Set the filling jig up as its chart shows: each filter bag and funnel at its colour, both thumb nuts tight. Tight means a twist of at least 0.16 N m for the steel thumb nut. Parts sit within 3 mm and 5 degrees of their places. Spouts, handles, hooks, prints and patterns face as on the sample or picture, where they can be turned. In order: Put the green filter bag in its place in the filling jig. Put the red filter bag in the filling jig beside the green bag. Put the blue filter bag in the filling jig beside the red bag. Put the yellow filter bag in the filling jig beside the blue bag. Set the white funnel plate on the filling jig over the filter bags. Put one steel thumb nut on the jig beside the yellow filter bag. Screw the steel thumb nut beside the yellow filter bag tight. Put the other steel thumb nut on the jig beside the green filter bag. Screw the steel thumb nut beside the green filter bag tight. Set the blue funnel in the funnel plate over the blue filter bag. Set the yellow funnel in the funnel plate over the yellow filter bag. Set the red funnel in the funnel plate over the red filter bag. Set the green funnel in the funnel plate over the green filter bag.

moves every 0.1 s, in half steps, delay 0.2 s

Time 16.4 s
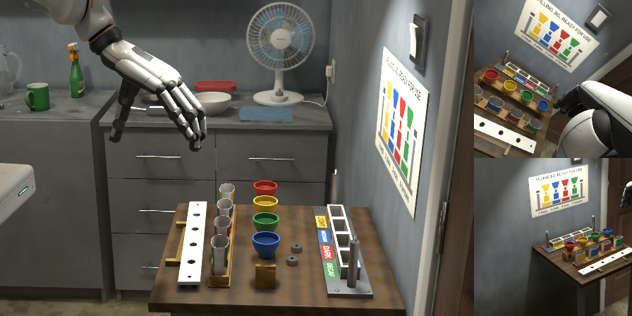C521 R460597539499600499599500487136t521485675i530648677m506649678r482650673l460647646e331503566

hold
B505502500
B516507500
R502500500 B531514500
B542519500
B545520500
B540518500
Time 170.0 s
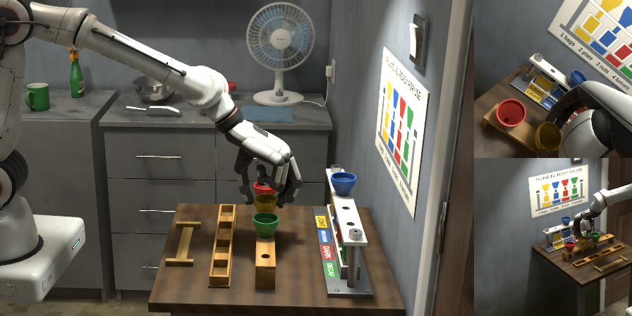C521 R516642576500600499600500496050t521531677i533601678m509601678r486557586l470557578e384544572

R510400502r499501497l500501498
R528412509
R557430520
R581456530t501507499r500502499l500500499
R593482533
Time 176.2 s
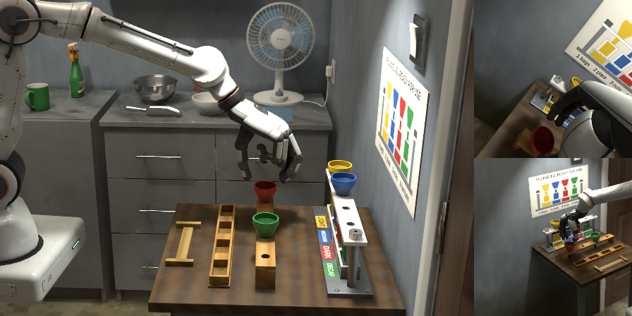C521 R517641599500600499600500497065t521523677i534609678m509610678r486558594l470555584e387544576

R498518500
hold
hold
R498496498
Rt500503500i500497500m500497500
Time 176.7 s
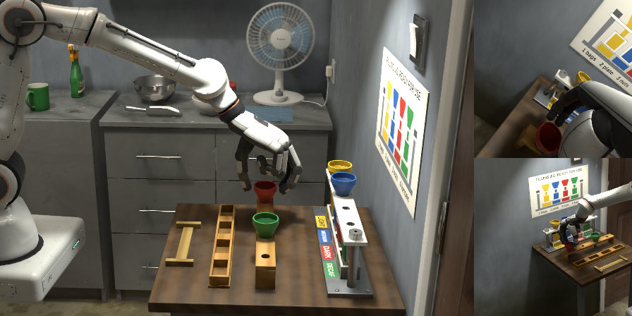C521 R517647599500600499600500497065t521523677i534609678m509610678r486558594l470555584e389545576

Rt500509500i500491500m500491500
Rt500503500i500499500m500499500
Rt500506499i500497499m500497499r500500497l501501498
Rt500503500i500496500m500496500r500499500l501500500
Rt500504500i500495500m500495500
Rt500499500i500501500m500496500r500500502
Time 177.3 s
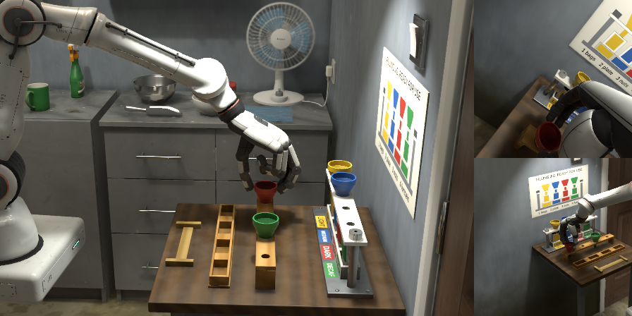C521 R517647599500600499600500497052t521530676i534603678m509603678r486557592l470556583e389545576

Rt500504499i500501499m500500499r500501500
Rt501507498i499499499m500499499r500501496l500501497
Rt501507499l501500496
R498496498i500497500r500500496l501500496
R498484498m500497499r500500496l501501496
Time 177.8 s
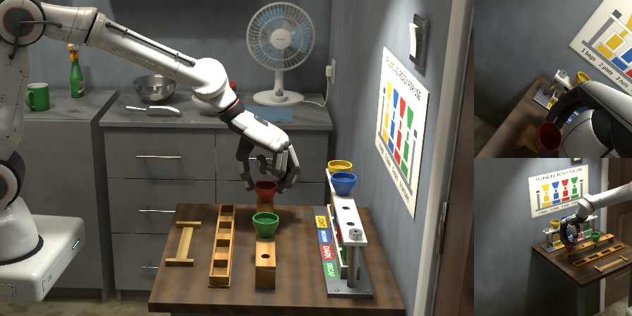C521 R517647599500600499600500497050t522532676i534603677m509603678r486558591l470556583e389545576

R498468498r499500496l500501496
R498440500t500505500r499501496
R500418498r500501496l500501497
R506402490
R515400480t500505499r500501497l500501498
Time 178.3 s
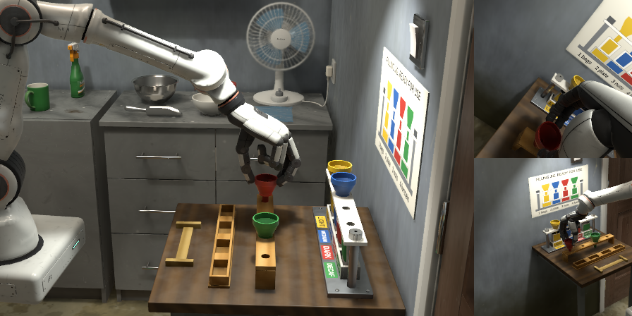C521 R517635599500600499600500496050t522531677i534602678m509602677r486558584l470557576e385544575

R535418459
R554446438r499502498l500501499
R566478424
R570492422
R572498420
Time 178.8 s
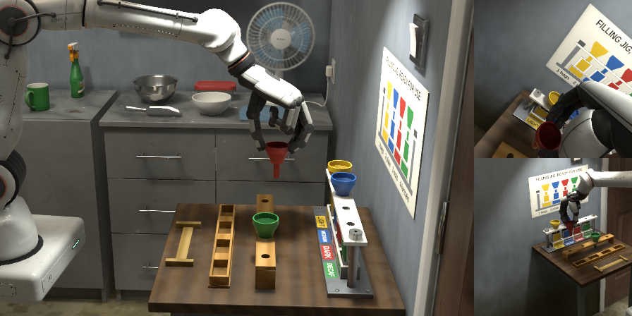C521 R527617588500600499600500496050t521531677i534602678m509602677r486560581l469559574e392546574

R572498418
R572500418
R570498422
R568498424
R560500432
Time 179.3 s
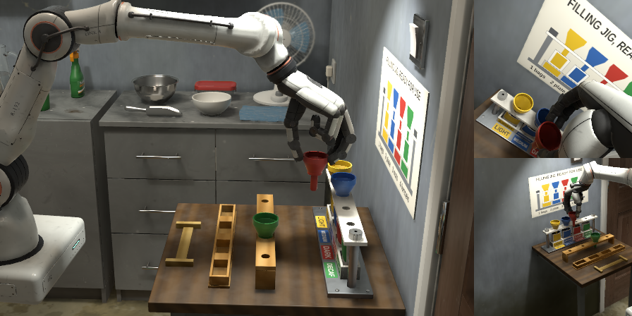C521 R547617567499600500600501497050t521531677i534602678m509602677r486560581l469559574e412555568

R539506455
R519508475
R506504490
R500500498
hold
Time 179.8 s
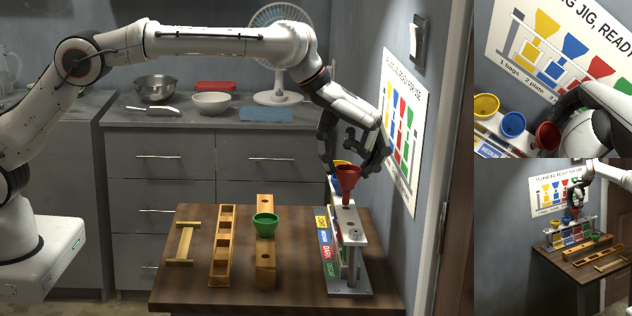C521 R558619553499600500600501496050t521531677i534602678m509602677r486560581l469559574e423563564

hold
hold
hold
R498498502
hold
hold
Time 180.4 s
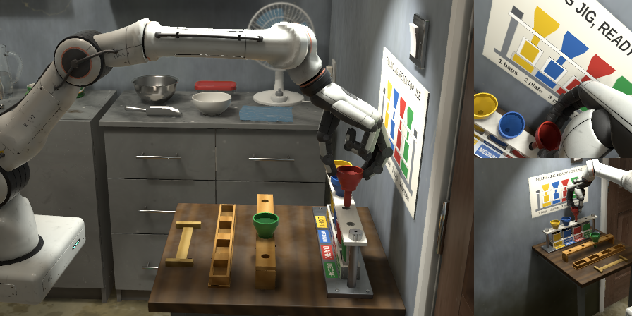C521 R558619554500600499600500496050t521531677i534602678m509602677r486560581l469559574e422563564

hold
R498500500
R496504502
R496510502
R496516500
R498532496502500500500
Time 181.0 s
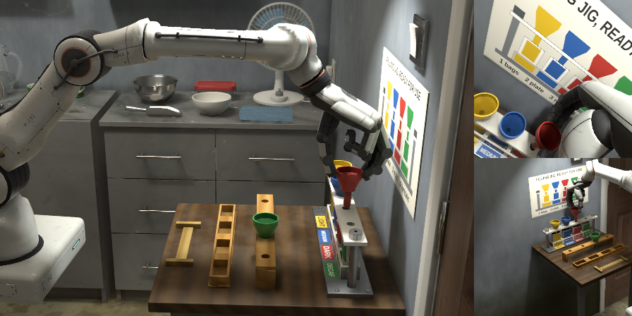C521 R558621554500600499600500496050t521531677i534602678m509602677r486560581l469559574e422562564

R498542496
R498540496504500500500
R498528496
R498514496
hold
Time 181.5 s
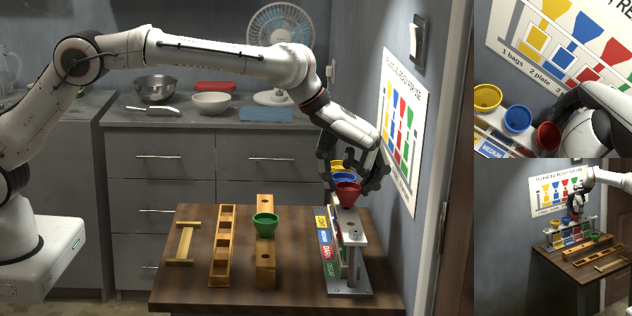C521 R558630554500600502600500496050t521531677i534602678m509602677r486560581l469559574e422562564

R496498500
hold
R498498500
Rt499504499m500499500
Rt500501500i500499500
Rt500499500i500501500m500501500
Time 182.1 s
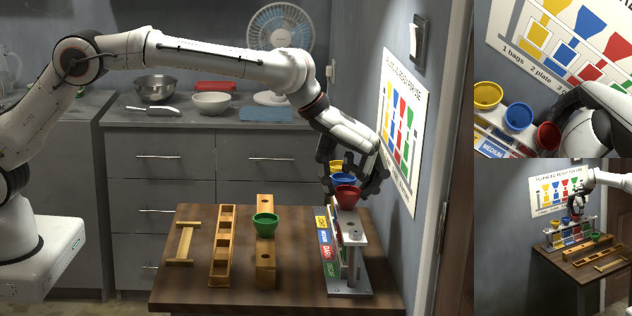C521 R558630554500600502600500496050t521531677i534602678m509602677r486560581l469559574e422562564

Rt501499500i500502500m500501500
Rt500498500i500502500m500502500
Rt500498500i500503500m500503500
Rt500494500i500505500m500506500r500499502l500499502
Rl501498505
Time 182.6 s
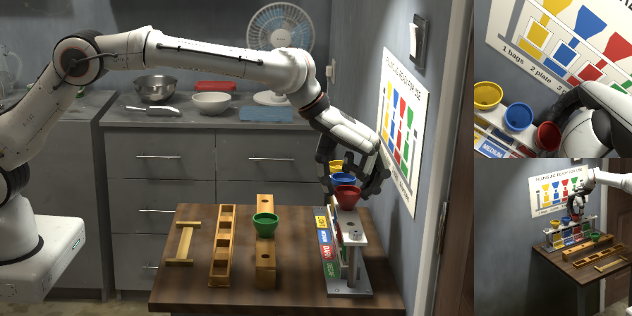C521 R558630554500600502600500496056t521528677i534606678m509605678r486560581l469559574e422562564

Rr500498509l500499505
Rl500501504
R498496500t500499500r500499506l500500504
R498486500r500500503
R494474498r500500503
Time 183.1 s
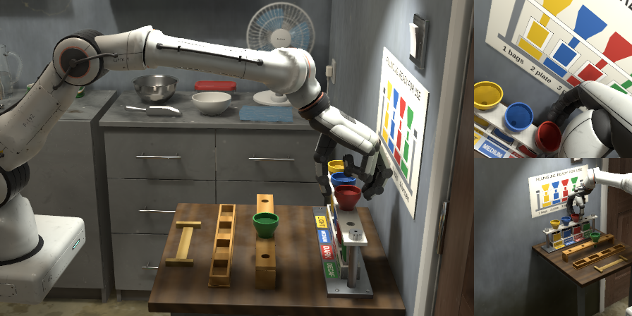C521 R558630554500600502600500496064t521524677i534609678m509610678r486557591l469558581e422562564

R472464499l501499502
R444462500
R418474498
R402490499498500500500l501499501
R394500499
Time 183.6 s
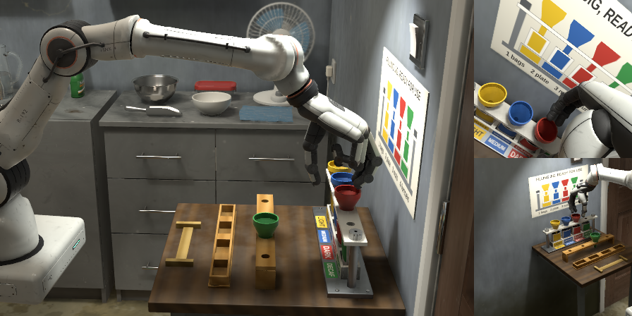C521 R548623554501600501600500496065t521524677i534609678m509610678r486557593l469556583e411555565

R392502499498500502500
R400516499
R410536501498500504500
R432558500
R460570499
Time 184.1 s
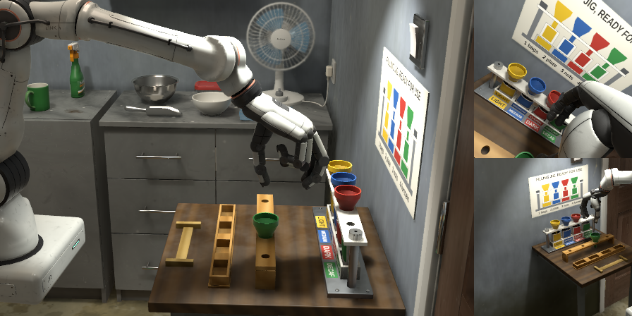C521 R521627554501600500600499496065t521523677i534609678m509610678r486557593l470555584e386544568

R482560499
R494538498
R498514500
R498504500
hold
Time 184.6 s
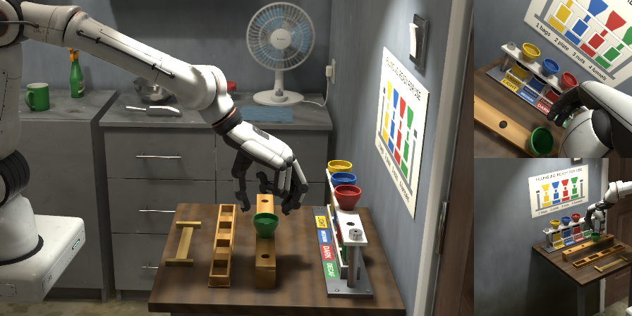C521 R515640554500600500600500496065t521523677i534609678m509610678r486557593l470555584e385544568

hold
R498512500
R498526500
R498532500
R500526500
R498514500
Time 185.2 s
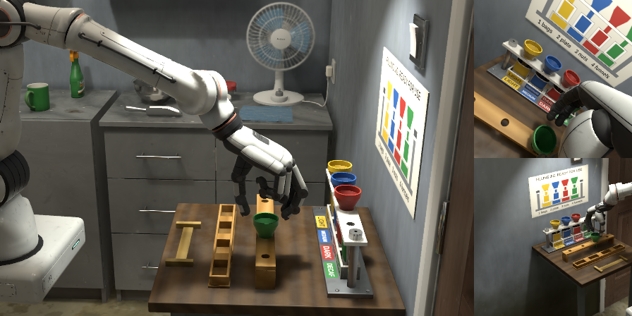C521 R515644554499600499600501496065t521523677i534609678m509610678r486557593l470555584e386544568

hold
hold
hold
Rt500503500i500498500m500498500
Rt500509500i500492500m500492500
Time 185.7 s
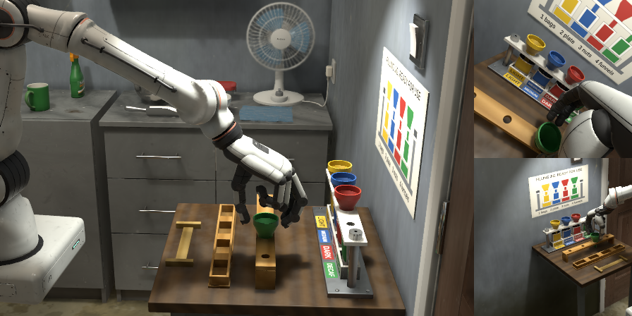C521 R515647554499600500600501496065t521523677i534609678m509610678r486557593l470555584e387544568

Rt500502500i499500500m500499500
Rt500505499i499498500m500498500r500500498l500500498
Rt500502500i500497500m500497500r500500501l500500501
Rt500504500i500496500r500500501l500500501
Ri500496500m500495500
Rt500501500i500501500m499500500
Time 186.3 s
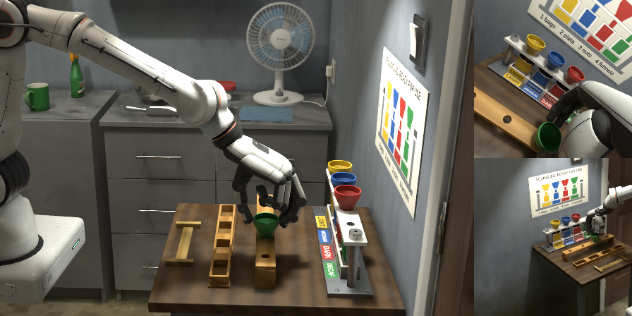C521 R515646554499600499600501496052t521530677i534603678m509603678r486557594l470555584e387544568

Rt500504500i500499500m500499500r500500498l501500498
Rt500506499i500498500m500498499r500500496l501501496
R498498500t500506499i500496500m500497499r500500496
R498486500t500506499m500496499r500500496l501501496
R498470500r500500496l501501497
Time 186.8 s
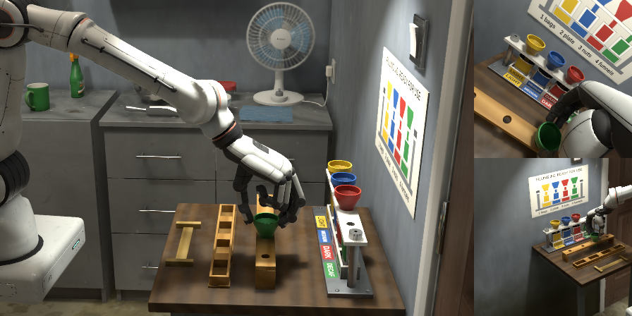C521 R515646554499600499600501496050t521531677i534602678m509603678r486557591l470556581e387544568

R498444500r500500496l500501497
R500422498t501506499r500501496l500501497
R506406496
R518402491r500501497l500501497
R543416481
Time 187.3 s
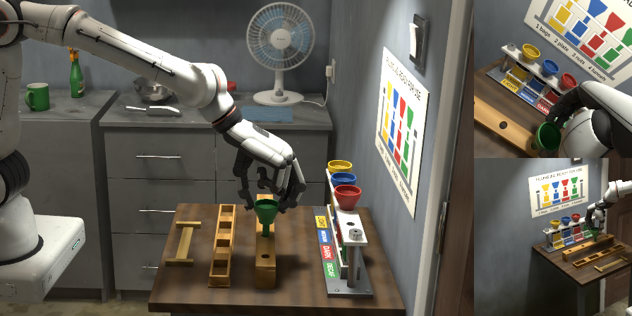C521 R516633554500600499600500496050t521531677i534602678m509602678r486558585l470558577e383543568

R567442470t500506499r499501498
R585470461r499502498
R593490459
R597498455
R595500457
